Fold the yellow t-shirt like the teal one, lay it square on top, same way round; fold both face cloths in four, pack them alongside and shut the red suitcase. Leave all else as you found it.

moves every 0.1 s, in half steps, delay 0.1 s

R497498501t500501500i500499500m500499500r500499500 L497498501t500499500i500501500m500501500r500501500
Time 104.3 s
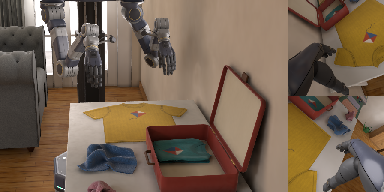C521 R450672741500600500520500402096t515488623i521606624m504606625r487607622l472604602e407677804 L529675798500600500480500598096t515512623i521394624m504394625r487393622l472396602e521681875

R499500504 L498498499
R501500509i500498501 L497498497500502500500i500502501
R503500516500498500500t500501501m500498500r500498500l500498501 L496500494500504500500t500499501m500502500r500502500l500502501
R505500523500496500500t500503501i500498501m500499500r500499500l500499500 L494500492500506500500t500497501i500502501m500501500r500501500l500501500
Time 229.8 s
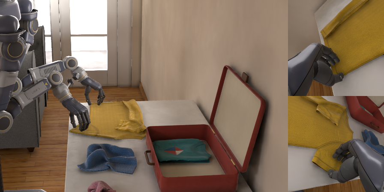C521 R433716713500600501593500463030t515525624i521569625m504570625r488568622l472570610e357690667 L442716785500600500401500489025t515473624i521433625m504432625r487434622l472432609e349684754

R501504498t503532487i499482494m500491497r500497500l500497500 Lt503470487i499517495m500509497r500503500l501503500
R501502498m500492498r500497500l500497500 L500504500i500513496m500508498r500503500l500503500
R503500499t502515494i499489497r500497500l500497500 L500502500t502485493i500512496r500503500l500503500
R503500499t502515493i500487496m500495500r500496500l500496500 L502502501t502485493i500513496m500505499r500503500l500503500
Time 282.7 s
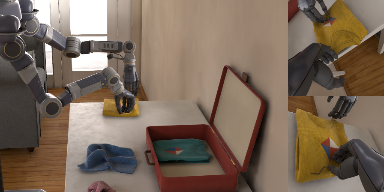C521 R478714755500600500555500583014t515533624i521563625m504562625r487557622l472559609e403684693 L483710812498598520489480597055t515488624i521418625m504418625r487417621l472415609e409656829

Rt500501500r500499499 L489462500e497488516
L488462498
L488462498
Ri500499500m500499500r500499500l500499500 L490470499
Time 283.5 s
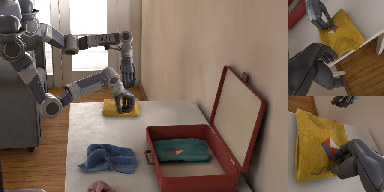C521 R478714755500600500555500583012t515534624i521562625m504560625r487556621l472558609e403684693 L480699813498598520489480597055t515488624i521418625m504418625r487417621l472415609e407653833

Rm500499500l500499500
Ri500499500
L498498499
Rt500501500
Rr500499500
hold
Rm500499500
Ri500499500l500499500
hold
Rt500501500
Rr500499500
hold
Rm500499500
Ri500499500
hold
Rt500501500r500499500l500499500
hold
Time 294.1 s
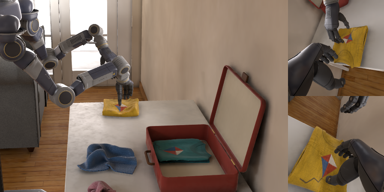C521 R477704766500600499512501599069t514505625i521589626m504589626r487590622l472591608e416675699 L458685807500600499430501571058t515490624i521417625m503416625r487416621l472414609e377673833

R498498512502490501500t501493500i500506500m500506500r500506500l500505498 L477494488500484500500e479512493
R497498509502490501500t500494499i500505499m500505499r500505500l500504499 L476494490500484500500
R497498508501490498500t500495499i500505499m500505499r500505500l500504498 L475496487500484500500
R497500508501490498500t500496500i500504500m500504500r500504500l500503499 L473496486500484500500t500501500
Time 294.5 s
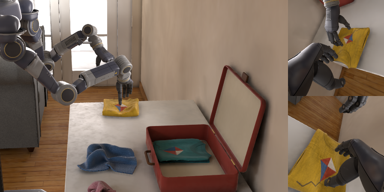C521 R477703769500600500503500600085t515497624i521596625m504597625r487597622l472597606e418672701 L453684804501600500420501560058t515490624i521416625m503416625r487416621l472413609e371677829

R496508505500494500500i500503500 L471498486500482500500
R497518503500496500500 L469498485500478500500
R497532501 L469498485500478500500
R497542501 L471498486502482501500
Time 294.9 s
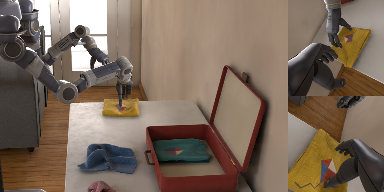C521 R476708770500600500499500600090t515494625i521599625m504599625r487600622l472598605e418672702 L447684801501600499412501547059t515491624i521416625m503416625r487416621l472413609e366682823

R498538499 L477498488502486501500
R498526499 L482498490500490500500
R498514499
hold
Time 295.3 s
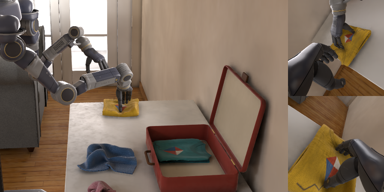C521 R476714770500600500499500600090t515494625i521599625m504599625r487600622l472598605e417673701 L443684799501600500408501540059t515491624i521416625m503416625r487416621l472413609e364684819

L498500499
R499500497
hold
Rm501501500
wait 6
Rm500501500
hold
hold
R498502499496500501500
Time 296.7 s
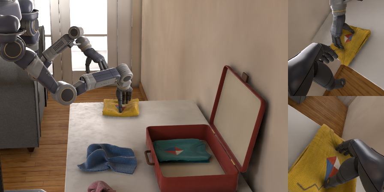C521 R476714770500600500499500600090t515494625i521599625m504600625r487600622l472598605e417673701 L443684800501600500409501540059t515491624i521416625m503416625r487416621l472413609e364684819

R498502499492500499500i499500500m499500500
R498502499
hold
hold
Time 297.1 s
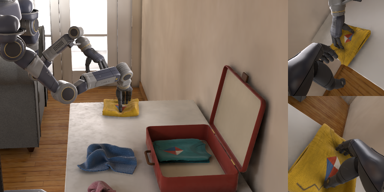C521 R476714770500600497499503600090t515494625i521599625m504599625r487600622l472598605e418672702 L443684800501600500409501540059t515491624i521416625m503416625r487416621l472413609e364684819

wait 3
R498504493497504501500i500499500
R498504489497508501500
R496504480498512499500
R495504473498514499500m500499500
R492502468498518499500i501498501
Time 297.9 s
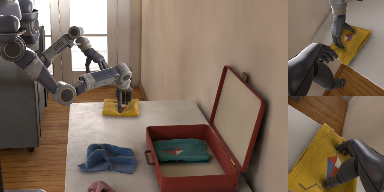C521 R476714768500600497506503600092t515494625i521600625m504601625r487600622l472598605e415675700 L443684800501600500409501540059t515491624i521416625m503416625r487416621l472413609e364684819

R493502466497520501500m501498501
R493504466499520502500
R494504464498520499500r500497500l500499500
R494504464498522499500t500505501i499496501m500497500r500495500l500497501
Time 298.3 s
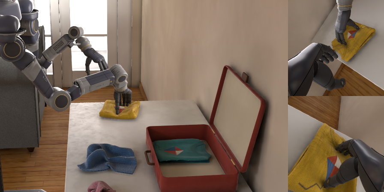C521 R475714762499600497518503598092t515494625i521600625m504601625r487600622l472598605e411679697 L443684800501600500409501540059t515491624i521416625m503416625r487416621l472413609e364684819

R494504464497522501500t500510502i499494501m499496500
R494504464497522501500t500514502i499492501m499495500
R494504464497522501500t500510501r500498500
R494504464497520501500t500504500l499503499
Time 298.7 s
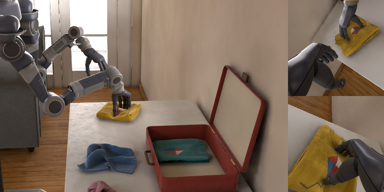C521 R474714754499600497535503594077t515505627i521596626m504598625r487595622l473592608e404684692 L443684800501600500409501540059t515491624i521416625m503416625r487416621l472413609e364684819

R494504464497520501500t500498499i500498500r500498500l499502499
R494504464497522501500t500495499i500499500r500498500
R494504464499522502500t500494499r500498500
R494502464499522502500i500499500r500498500l500499501
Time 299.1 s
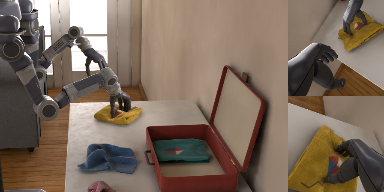C521 R473714748498600498549503587078t515504626i521596626m504597625r487594622l472594607e398687689 L443684800501600500409501540059t515491624i521416625m503416625r487416621l472413609e364684819

R496504463497522501500t500496499
R495504465497520501500i500500499
R494502464497520501500t500497499
R494504464497522501500t500499500i500499500r500498500
